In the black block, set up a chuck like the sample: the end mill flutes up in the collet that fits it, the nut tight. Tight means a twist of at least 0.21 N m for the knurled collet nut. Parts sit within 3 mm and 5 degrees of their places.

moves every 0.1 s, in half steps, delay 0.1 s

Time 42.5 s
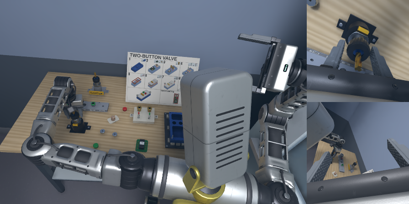C547 R559569349404502530518426565110e628634358 L419695392501600500402501479050e423646320

L500500500500456500500
L500500500500412500500
L500498500500390500500
L500498500500388500500
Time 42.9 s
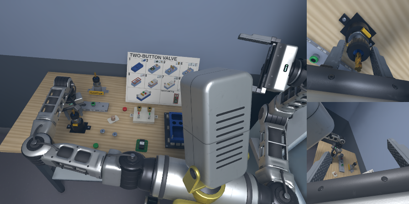C547 R559569349404502530518426565110e628633358 L419695392501600500420500440050e423646320

L500500500500388500500
L500500500500388500500
L500500500500386500500
L500500500500386500500
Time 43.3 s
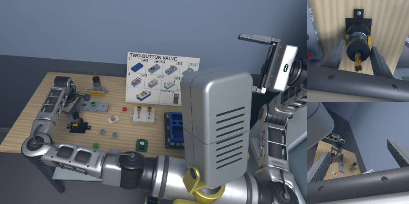C547 R559569349404502530518426565110e628634358 L419695392500600500489500401050e423646320

L500500500500388500500
L500500500500388500500
L500500500500386500500
L500500500500386500500
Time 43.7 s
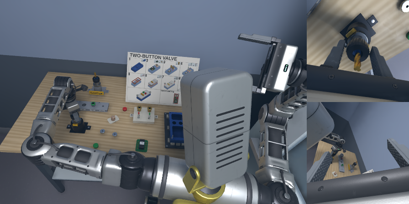C547 R559569349404502530518426565110e628634358 L419695392500600500566500425050e423646320

L500500500500388500500
L500500500500388500500
L500498500501388502500
L500498500501388502500
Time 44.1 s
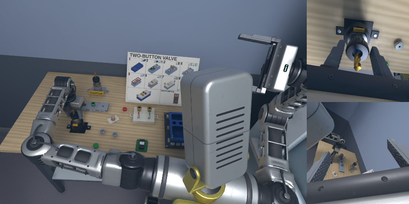C547 R559569349404502530518426565110e628634358 L419695392500600500600500499050e423646320

L500500500500386500500
L500500500500386500500
L500500500500388500500
L500500500500388500500
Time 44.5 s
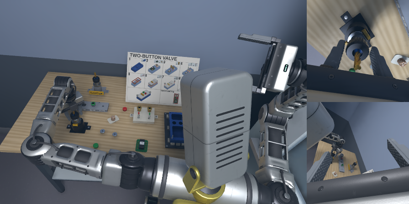C547 R559569349404502530518426565110e628634358 L419694392500600500568500573050e423646320

L500500500500386500500
L500500500500386500500
L500500500500388500500
L500500500500388500500
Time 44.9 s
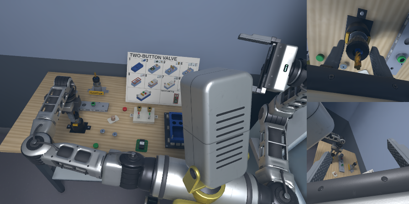C547 R559569349404502530518426565110e628634358 L419694392500600500492500600050e423645320

L500500500500388500500e498506501
L500500500500388500500
L500500500500386500500
L500500500500394500500
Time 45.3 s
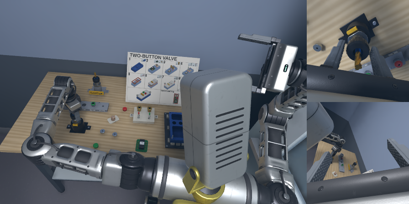C547 R559569349404502530518426565110e628634357 L419694392500600500421500562050e423646320

L500500500500434500500
L500500500500476500500
L500500500500496500500
L500500500500500500460
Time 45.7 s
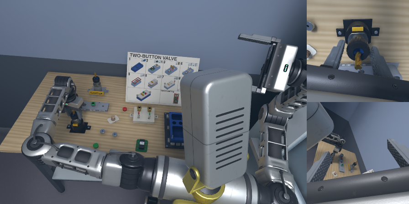C547 R559569349404502530518426565110e628634357 L419694392500600500403500526050e423646320

L500500500500500500460
L500500500500500500490
L500500500500500500490
L500500500500508500490
L500500500500546500500
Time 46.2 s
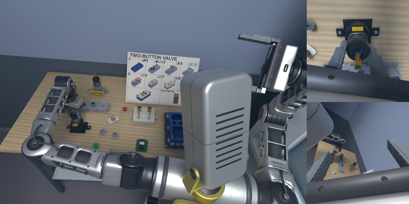C547 R559569349404502530518426565110e628634357 L419694392500600500403500525041e423646320

L500500500500588500500
L500500500500610500500
L500500500500614500500
L500500500500612500500
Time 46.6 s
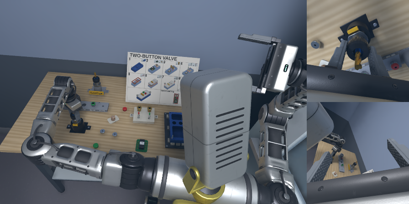C547 R559569349404502530518426565110e628634357 L419694392500600500430500571041e423646320

L500500500500612500500
L500500500500614500500
L501500502500614500500
L501500502500614500500
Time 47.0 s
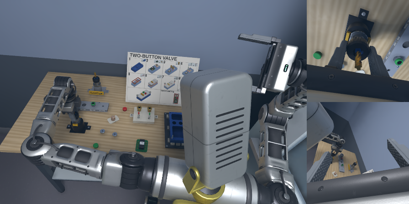C547 R559569349404502530518426565110e628634357 L419694391500600500505500600041e423646319

L501500502500612500500
L500500503500612500500
L500500503500614500500
L501500502500614500500
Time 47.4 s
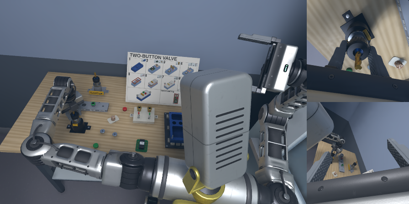C547 R559569349404502530518426565110e628634357 L419694391500600500577500564041e423645320

L501500502500614500500
L501500502500614500500
Re501500502 L501500502502612499500e500508500
L501500502502612499500
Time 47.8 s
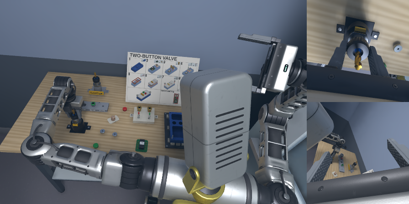C547 R559569349404502530518426565110e628634357 L419694391500600500599500485041e423645320

L502500503500616500500
L502500503500616500500
L502500503500614500500
L502500503500612500500
